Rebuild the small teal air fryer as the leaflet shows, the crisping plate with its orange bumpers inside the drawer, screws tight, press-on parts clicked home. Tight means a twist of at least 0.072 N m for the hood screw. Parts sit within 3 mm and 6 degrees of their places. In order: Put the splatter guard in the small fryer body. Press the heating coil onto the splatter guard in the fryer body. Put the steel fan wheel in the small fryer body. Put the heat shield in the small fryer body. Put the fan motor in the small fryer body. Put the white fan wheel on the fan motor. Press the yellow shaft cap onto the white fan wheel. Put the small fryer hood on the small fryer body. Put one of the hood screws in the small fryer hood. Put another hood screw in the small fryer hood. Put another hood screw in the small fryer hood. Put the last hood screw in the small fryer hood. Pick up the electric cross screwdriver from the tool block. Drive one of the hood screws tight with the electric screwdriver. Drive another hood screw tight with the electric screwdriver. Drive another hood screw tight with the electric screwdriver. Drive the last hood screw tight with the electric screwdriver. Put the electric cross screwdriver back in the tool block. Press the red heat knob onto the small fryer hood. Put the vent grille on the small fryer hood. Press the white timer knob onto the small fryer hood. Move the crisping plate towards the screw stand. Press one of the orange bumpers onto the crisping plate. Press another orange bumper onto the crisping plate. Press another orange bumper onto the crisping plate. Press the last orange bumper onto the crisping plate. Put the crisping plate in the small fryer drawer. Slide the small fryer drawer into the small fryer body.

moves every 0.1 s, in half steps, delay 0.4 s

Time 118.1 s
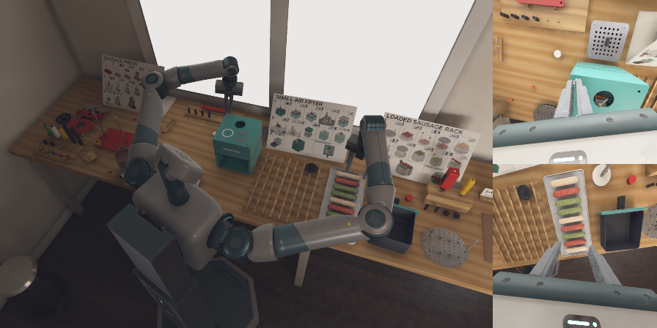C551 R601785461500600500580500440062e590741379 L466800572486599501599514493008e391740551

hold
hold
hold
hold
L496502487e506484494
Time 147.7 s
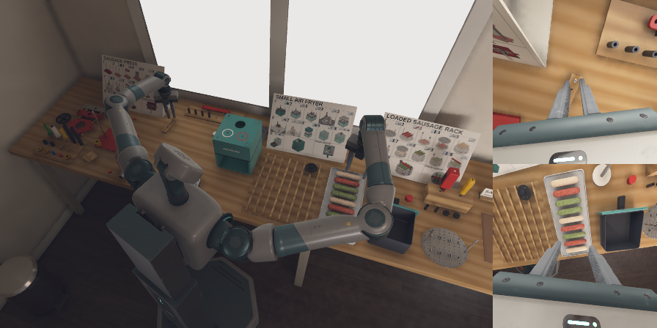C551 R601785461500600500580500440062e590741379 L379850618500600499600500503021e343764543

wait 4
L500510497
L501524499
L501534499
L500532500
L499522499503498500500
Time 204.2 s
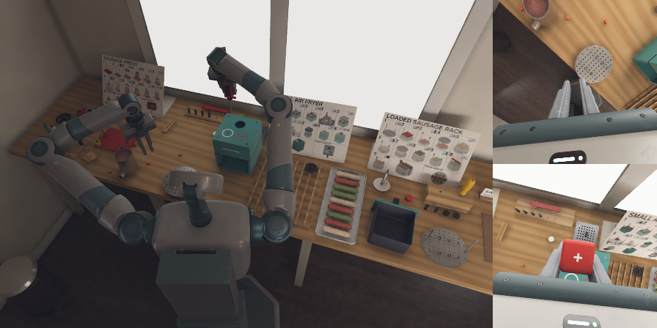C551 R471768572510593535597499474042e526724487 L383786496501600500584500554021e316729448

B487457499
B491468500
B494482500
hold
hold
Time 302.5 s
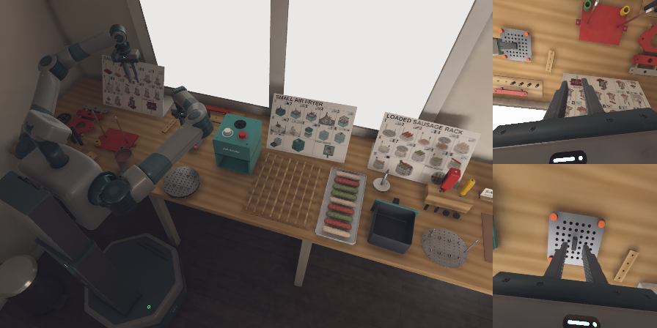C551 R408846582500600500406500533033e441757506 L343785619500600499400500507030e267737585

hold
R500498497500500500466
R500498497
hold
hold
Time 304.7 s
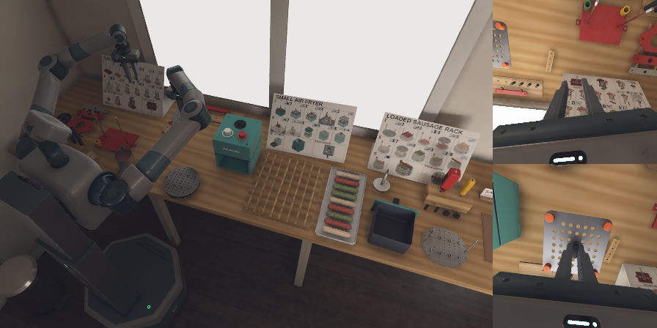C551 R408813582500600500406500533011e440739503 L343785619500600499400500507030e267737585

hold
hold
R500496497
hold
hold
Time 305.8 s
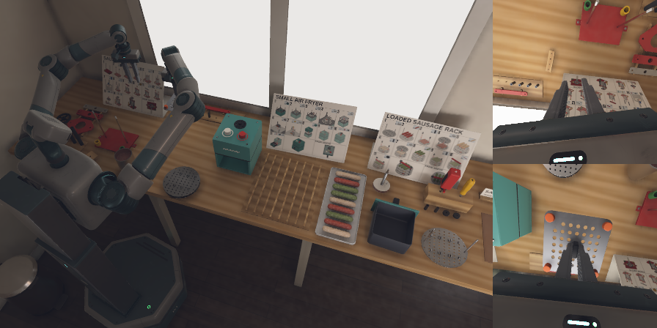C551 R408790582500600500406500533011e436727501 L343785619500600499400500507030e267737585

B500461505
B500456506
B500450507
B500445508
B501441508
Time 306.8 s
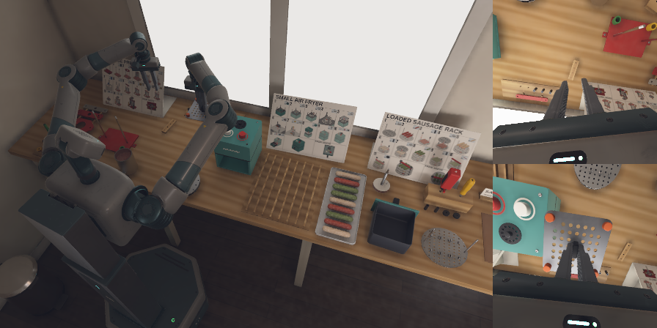C551 R440790565500600500404500529011e468727487 L373785599500600499400500503030e296737564

B500427510
B500427511
R500496496 B501427511
B501428510
B501430510
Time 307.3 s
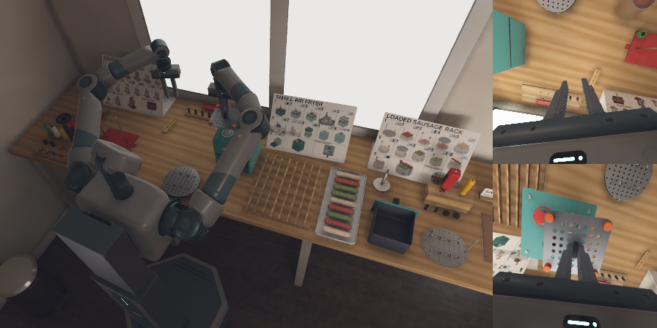C551 R465790553500600500403500525011e499727475 L397785585500600499400500500030e324737545

B500433509
B500436509
B500440509
B501444508
B501449507
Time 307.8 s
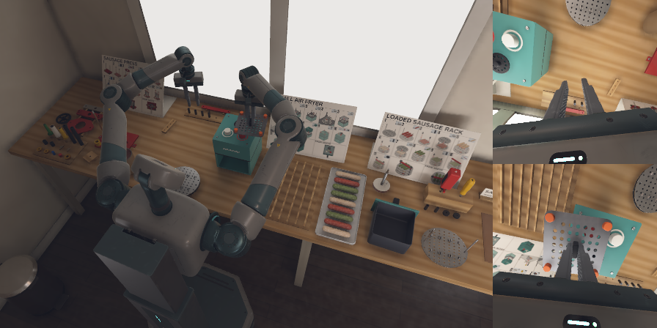C551 R498790539500600500402500521011e532727463 L429785568500600499400500495030e354737527

B500454507
B500459506
B500465505
B500472504
B500478503
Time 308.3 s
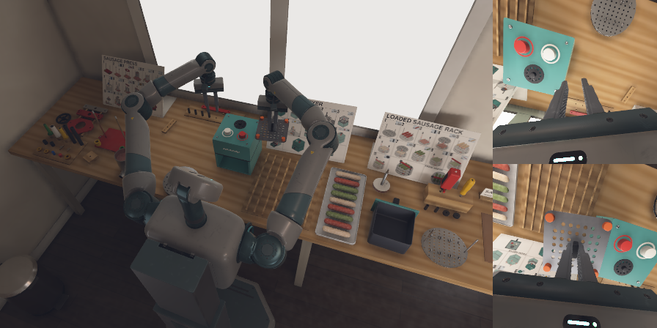C551 R522790530500600500402500518011e559727455 L452785557500600499400500492030e379737513

B500485502
B500492501
hold
hold
hold
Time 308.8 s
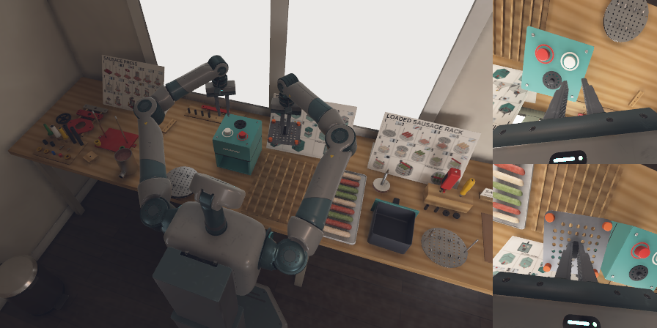C551 R534790525500600500401500517011e574727451 L464785551500600499400500491030e394737505

hold
hold
R523504479500494500500
R543512461500486500500
R572520439500476500500
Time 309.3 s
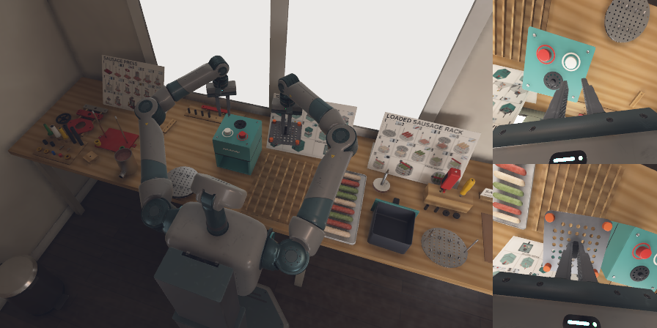C551 R534790525500600500401500517011e576727450 L464785551500600499400500491030e395737505

R590526423501470502500
R602530414501466502500
R604532411498464501500
R604532411498464501500
R604532411497464499500
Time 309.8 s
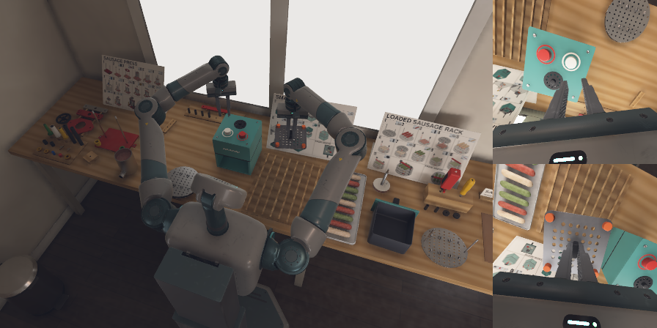C551 R540792521500600500401500510011e583728446 L464785551500600499400500491030e395737505

R604532411497464499500e585528412
R604532411499464498500e578528409
R604532411500464500500e573530407
R604530411500464500500
R604530411498464501500
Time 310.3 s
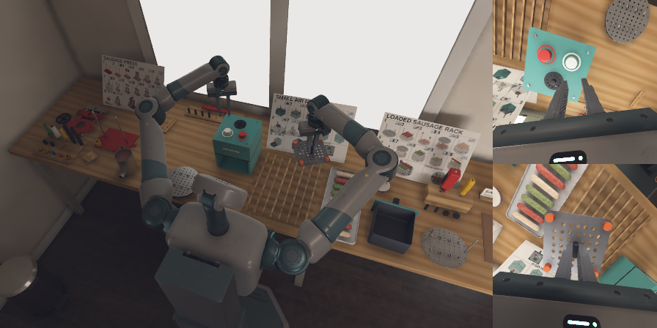C551 R564800501500600500402500482011e605734429 L465785551500600499400500491030e395737505

R604532411498464501500
R602532412498464501500
R602532412499464498500e544536400
R602530412499464498500e537530399
R602532412499464498500
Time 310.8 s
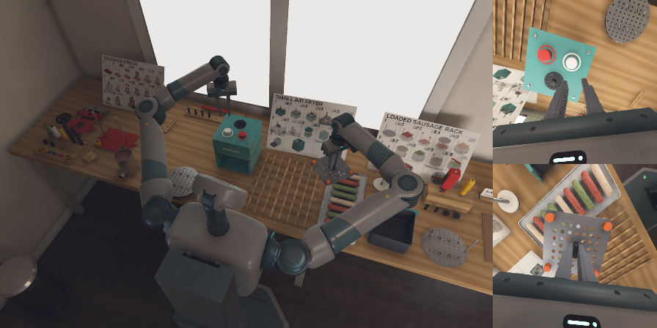C551 R586807483500600500410500457011e621740408 L465785551500600499400500491030e395737505

R602532412500464500500
R603532413500464500500
R603532413500464500500
R603532413499464498500
R602532412499464498500
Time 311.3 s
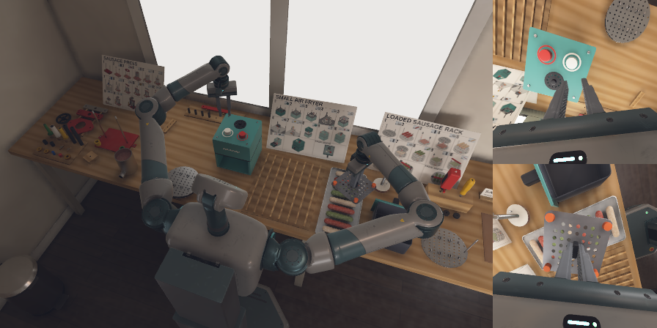C551 R608814465500600500424500435011e631748385 L465785550500600499400500491030e395737505

R602532412499466498500
R601532413499466498500
R594532416499466498500
R575530433499472498500
R552524452500480500500
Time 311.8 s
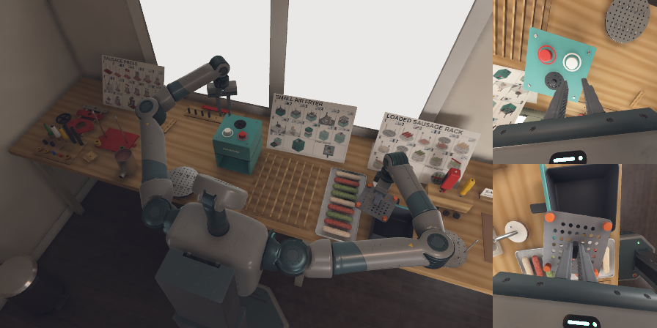C551 R630822447500600500444500417011e635756364 L465785550500600499400500491030e395737505

R527516474
R510506490
hold
R499496498
hold
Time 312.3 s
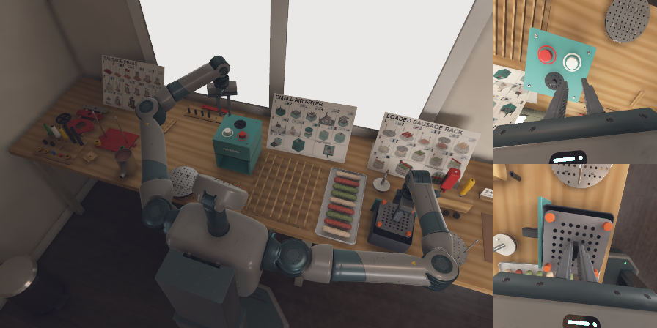C551 R646828433500600500461500408011e634761349 L465785550500600499400500491030e395737505

hold
hold
hold
R494494501
hold
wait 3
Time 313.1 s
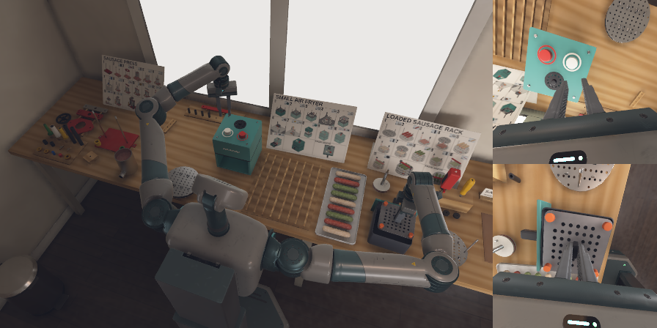C551 R648829432500600500463500407011e634762348 L465785551500600499400500491030e395737505

R496516500499500498500
R494540501e500500513
R494566501e501504511
R496580500e502508512
R497588499e502512512
R499588498
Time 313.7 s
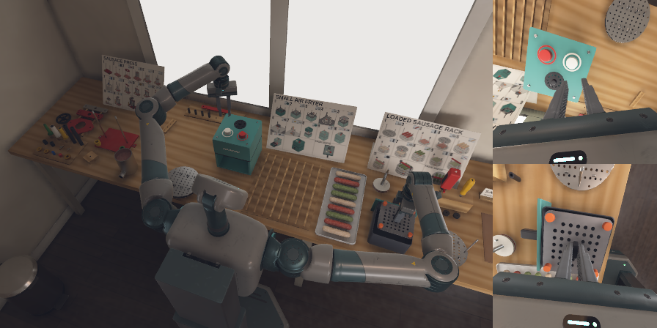C551 R647831433500600500463500407011e634762348 L465785550500600499400500491030e395737505

R499574498
R496554497
R496536497
R496524497
R497514499
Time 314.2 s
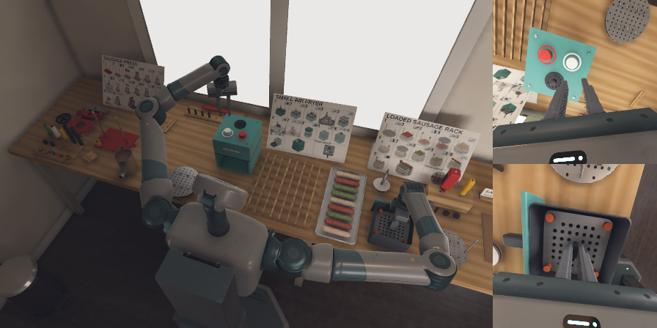C551 R647848433500600499463499407011e634764350 L465785550500600499400500491030e395737505

hold
hold
hold
R499498498500500500517
hold
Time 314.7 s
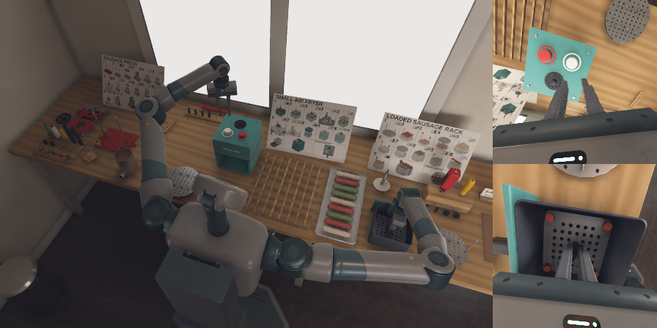C551 R647856433500600499463499407011e634765352 L465785550500600499400500491030e395737505

hold
hold
R497482499
R497454499
R497416499
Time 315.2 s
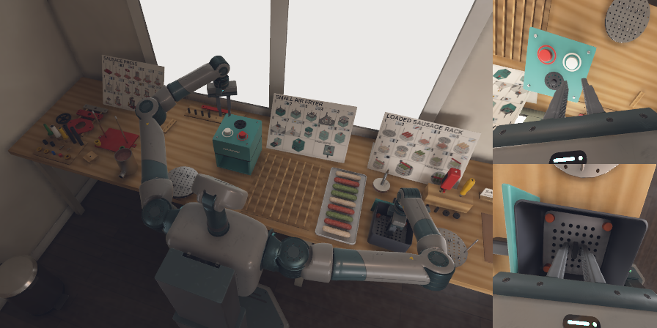C551 R647856433500600500463500407028e634766351 L465785551500600499400500491030e395737505

R497378499
R499368503499508498500
R504384512497522495500
R510414524494542492522e502470542
R519444540492564489500
R522464550488580486500
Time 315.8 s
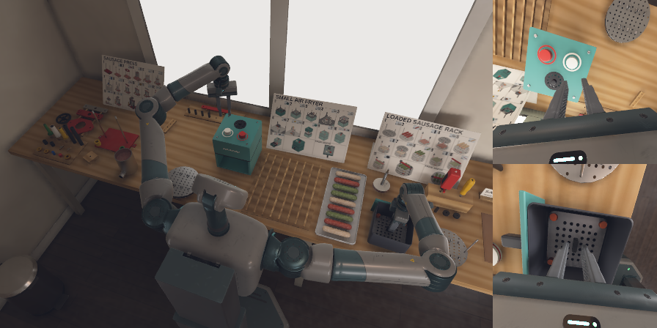C551 R647845433500600500463500407028e634764349 L465785551500600499400500491030e395737505

R524476553485588485500
R522486554484592486500
R522492554482594487500
R519498553481594490500
R517504554480594492500e476490633
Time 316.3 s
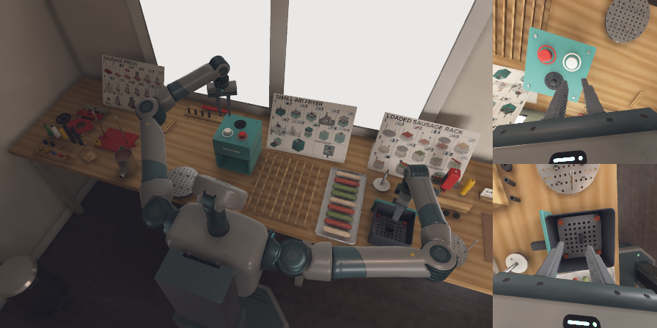C551 R650828439505600495435499424050e635759357 L465785551500600499400500491030e395737505

R515510553479592495500e468496639
R515518553480590497500
R512534548481580499500
R506554537487562500500
R503566523493540499500
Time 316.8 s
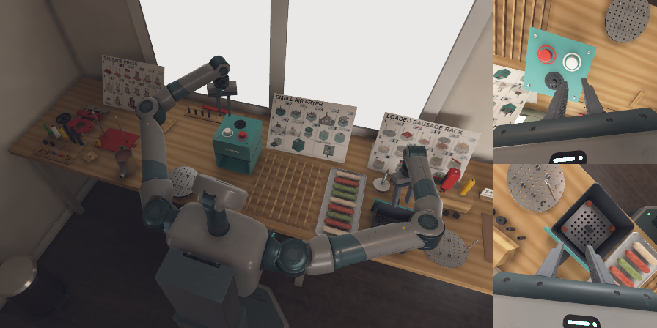C551 R655827450503597478402499482050e633755382 L465785551500600499400500491030e395737505

R500568509497520499500
R499552503
R497530499
hold
hold
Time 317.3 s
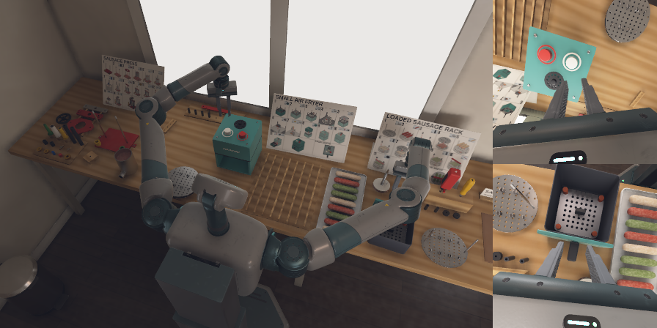C551 R658835460487594468406499535050e625760406 L465785551500600499400500491030e395737505

hold
hold
R497522495
R495546491
R493564488
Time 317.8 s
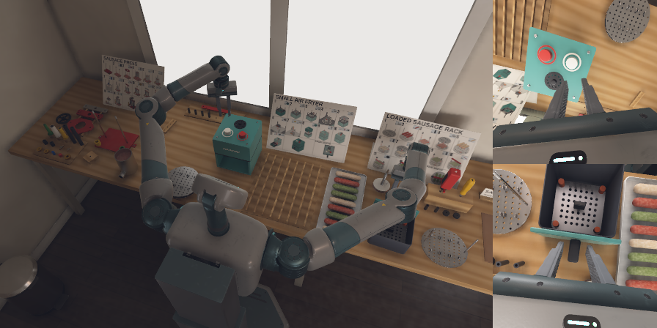C551 R658842460487594468407500538050e624764408 L465785551500600499400500491030e395737505

R493562488
R493546488
R492530486
R493514490
hold
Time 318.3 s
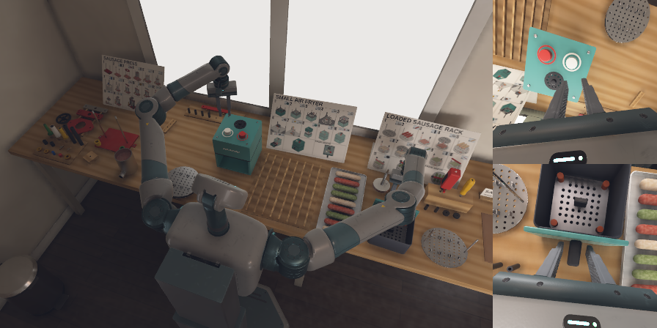C551 R658850459487594468407500538050e625767408 L465785551500600499400500491030e395737505

hold
R498500496500500500460
R498498496500500500460
R498498496500500500471
hold
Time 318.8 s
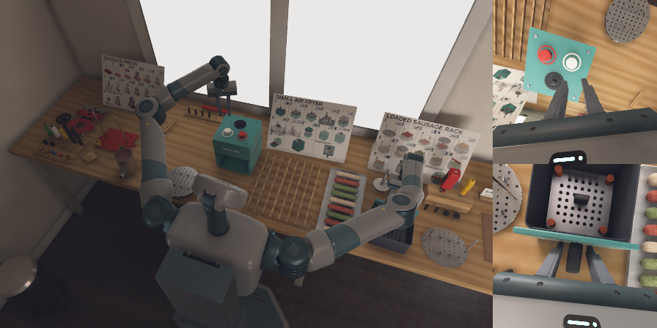C551 R657856458487594468407500537050e625770406 L465785550500600499400500491030e395737505

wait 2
R496468497
R496438497
R494402497
R485380497496496502500
R456384498496482500500
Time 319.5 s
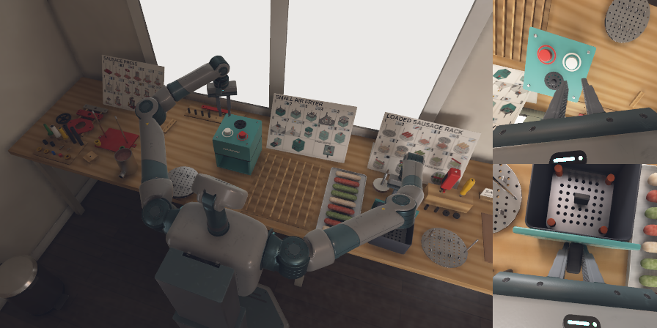C551 R657856458487594468407500537026e625771406 L465785551500600499400500491030e395737505

R421398501496466500500
R386416502498450501500e506446472
R360426502496438502500
R345432503496430502500
R337436505495428503500
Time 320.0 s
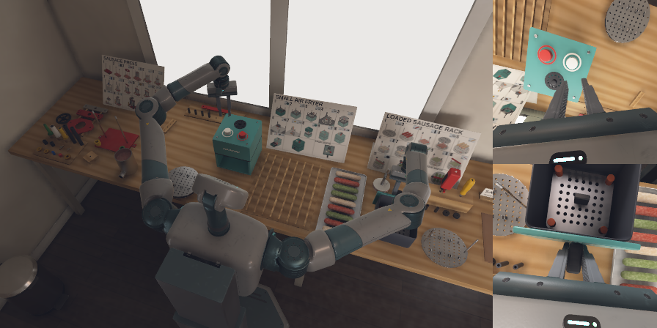C551 R654837458490594468405500532026e627762401 L465785550500600499400500491030e395737505

R334440507495426503500
R334446507495426503500
R332450508496424502500e467446558
R332452508496424502500e458436570
R330452509496424502500e449434579
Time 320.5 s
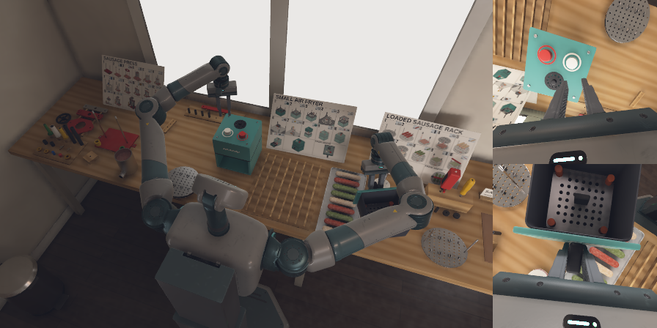C551 R625823459506594467401501486026e629752396 L465785550500600499400500491030e395737505

R330454509496426500500e441446590
R328456510496424500500e433454599
R328458510497424499500e422456605
R327460511497424499500e412456608
R325462511497424499500e400456610
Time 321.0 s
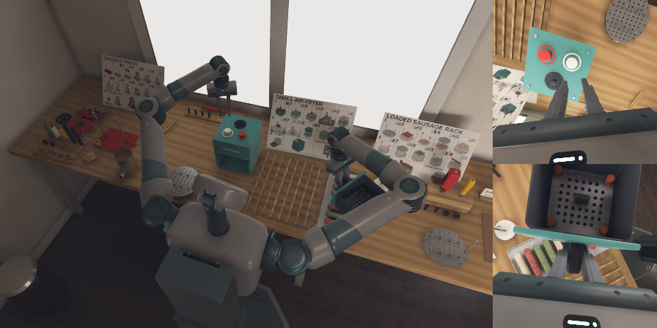C551 R591814461521594475423501437026e623742405 L465785551500600499400500491030e395737505

R325462512497424499500e388460609
R323464512497422499500e380462607
R323464512497422499500e370464601
R323466512499424498500e365468595
R320468512499424498500e358472587
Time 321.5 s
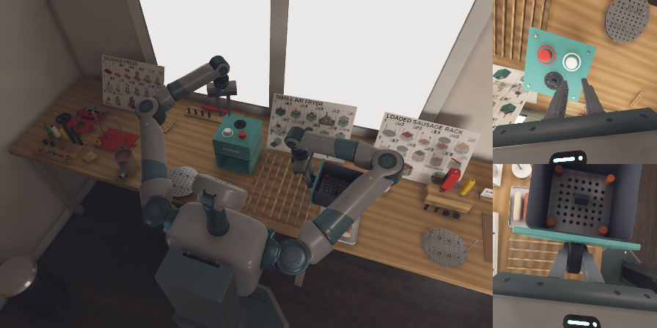C551 R556806464532594490467501405026e608732425 L465785551500600499400500491030e395737505

R320468512499424498500e355476577
R319470513500422500500e352480567
R318470511500422500500e354484557
R318472511502422499500e355490550
R317474509502424499500e354496541
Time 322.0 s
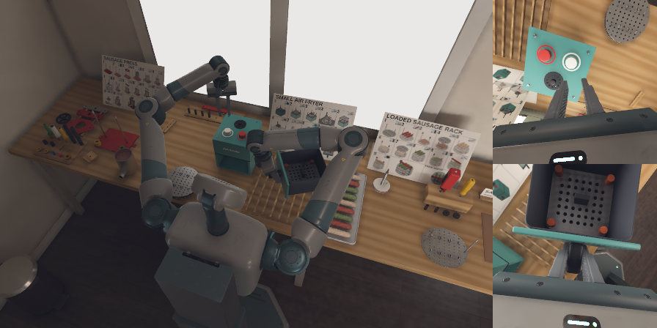C551 R520800467533594507522500403026e583724444 L464785551500600499400500491030e395737505

R317478509502424499500e358502535
R319482508503424501500e365508527
R335490509503430501500e380514521
R358504505503442501500e398520516
R406534502503462501500
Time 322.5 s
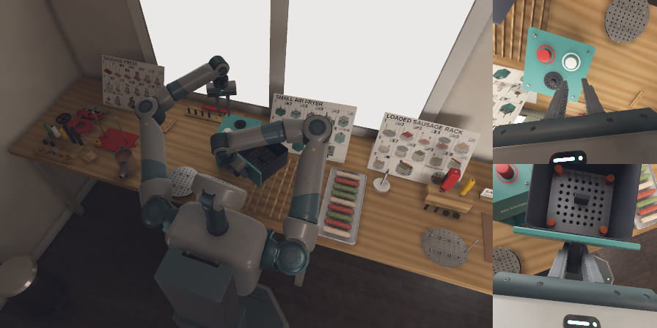C551 R482795470524594523571499430026e553721456 L464785551500600499400500491030e395737505

R448566500503480501500
R481606499
R495634498e480592531
R498656496e481612533
R498664496
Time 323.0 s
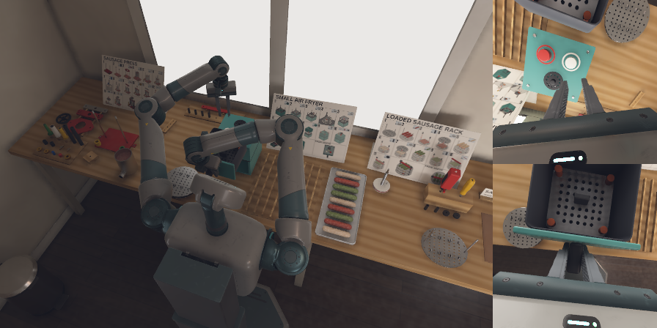C551 R453797472512595530594499465026e530724461 L464785551500600499400500491030e396737505

R498664496
R500654496
R500626496504500500500
R500590496
R501550497
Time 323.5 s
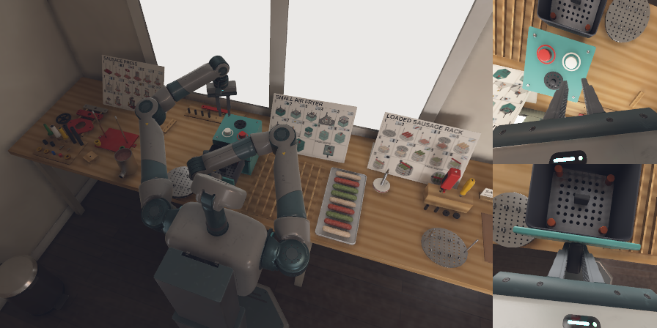C551 R452827472511595530594500467026e526742467 L464785551500600499400500491030e396737505

hold
hold
hold
hold
R501494497505500497500
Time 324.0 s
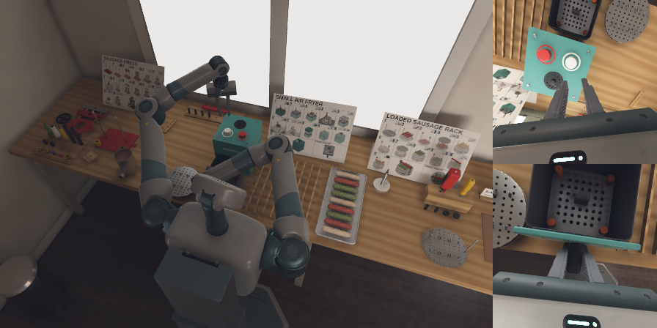C551 R452849472511595531594500467026e523758469 L464785551500600499400500491030e396737505

R502496499
R506500511510500497500
R511506526512500496500
R514504531
R514500531
R512496527
R511494526
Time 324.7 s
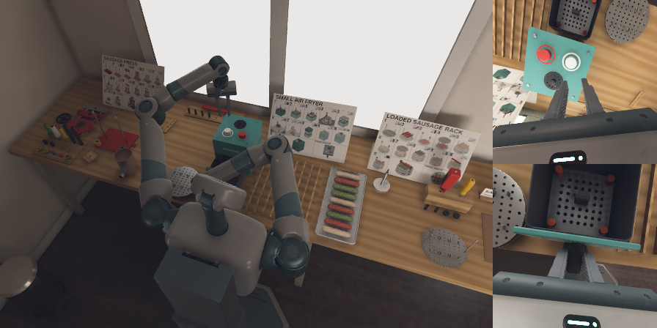C551 R452850472511594532594500467026e522759469 L464785551500600499400500491030e396737505

R507494517
hold
hold
hold
R502492499
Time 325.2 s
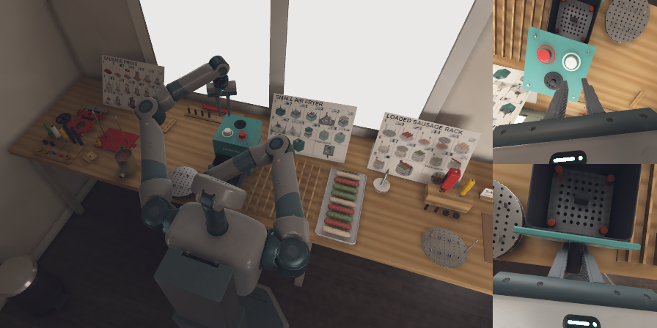C551 R454851478512593534594500467026e524759469 L464785551500600499400500491030e396737505

R498490488504500498500
R494488476
R489488467
R489488463
R491488466
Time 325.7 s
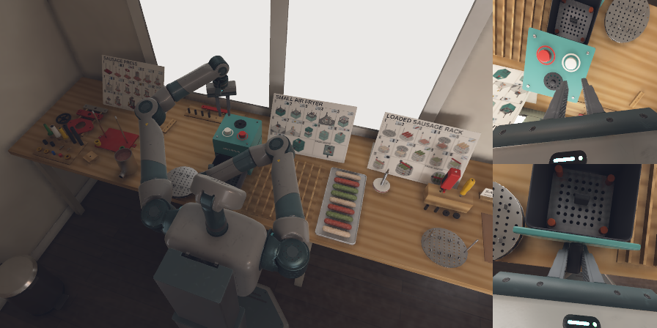C551 R454851479512593534594500467026e524759469 L464785551500600499400500491030e396737505

R494490476
hold
hold
hold
hold
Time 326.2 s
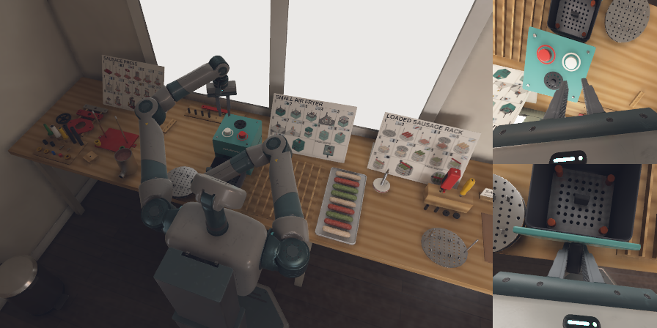C551 R453850474513593535594499467026e521758469 L464785551500600499400500491030e396737505

hold
hold
R505496497
hold
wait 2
R501494497
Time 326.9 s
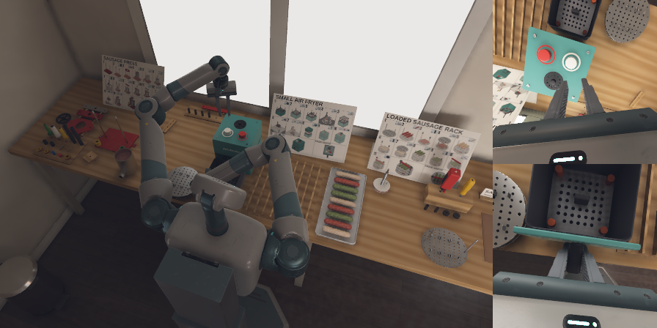C551 R452850472513593535594499467026e520758469 L464785551500600499400500491030e396737505

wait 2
R507500512501500502500
R509504525499498503500
R513506534499500503500
R512500532
R511496528
R510494524
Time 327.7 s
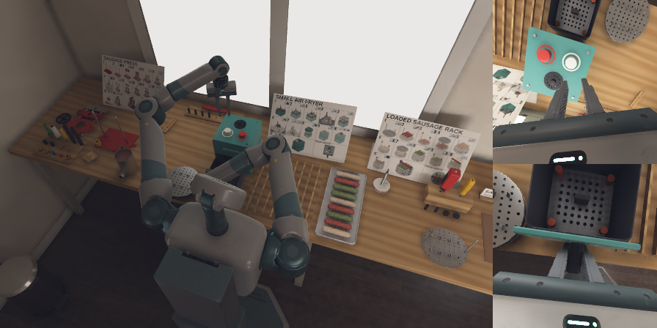C551 R453850472512593534594500467026e521758469 L464785551500600499400500491030e396737505

R508494516
hold
hold
hold
hold
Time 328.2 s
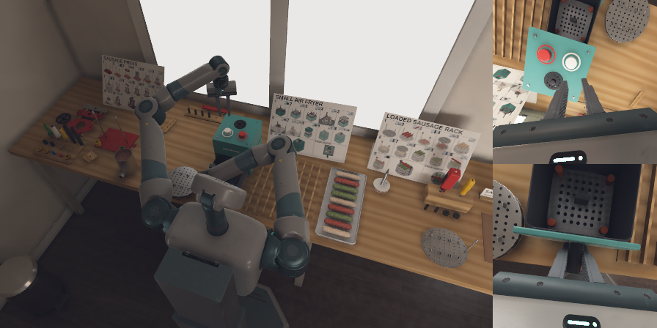C551 R455852479511594532594500467026e526759469 L464785551500600499400500491030e395737505

R510494524
R518494551
R531494583
R536496598
R541496607
R540496610
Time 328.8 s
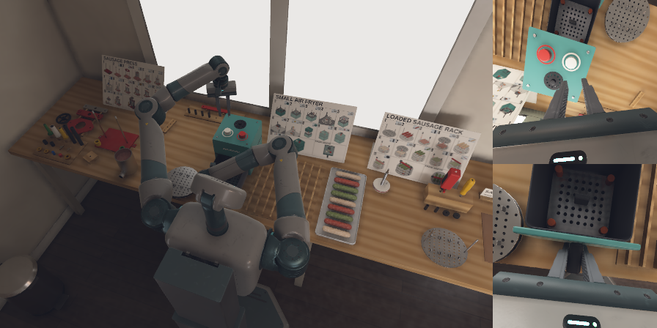C551 R456852481511594533594500467026e527759469 L464785551500600499400500491030e396737505

R540494605
R536496597
R529496575
R520496551
R512496532
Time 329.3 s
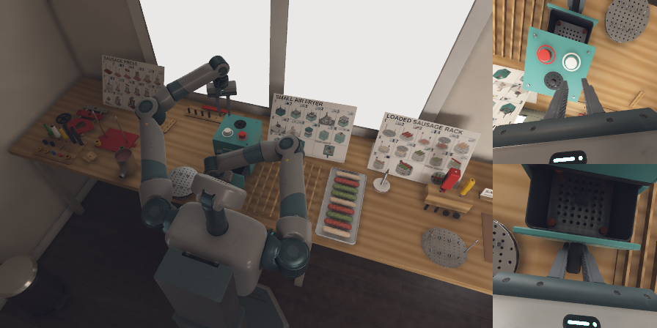C551 R462852499511594532594500467026e534759469 L464785551500600499400500491030e395737505

R509496520
R507496517
R508496514
hold
hold
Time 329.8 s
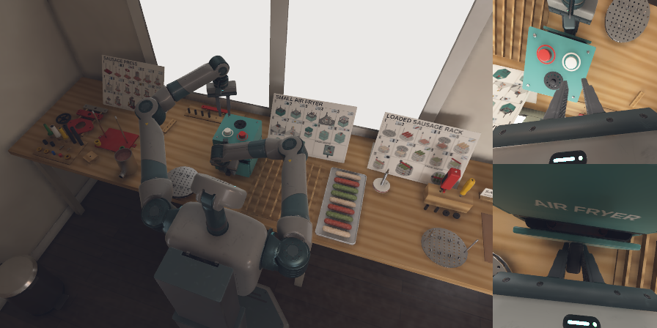C551 R468852516511594533594500467026e537761469 L464785551500600499400500491030e395737505

hold
hold
R501496497
hold
hold
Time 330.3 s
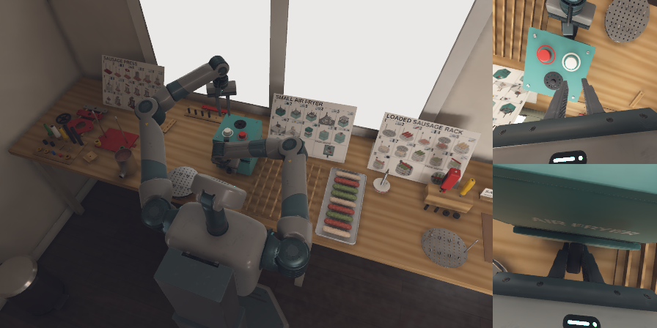C551 R469852519511594533594500467026e537761469 L464785551500600499400500491030e395737505

hold
R501498497500500500522
hold
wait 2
R500490496
R498468488501500502500
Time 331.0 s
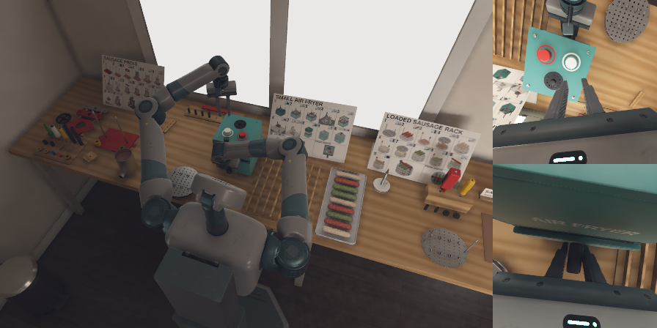C551 R469852519512594533594500467045e537761469 L464785551500600499400500491030e395737505

R493440474
R486418457
R480402441500498500540
R477392426498500501540
R473384419498500501540
R473382415498500501522
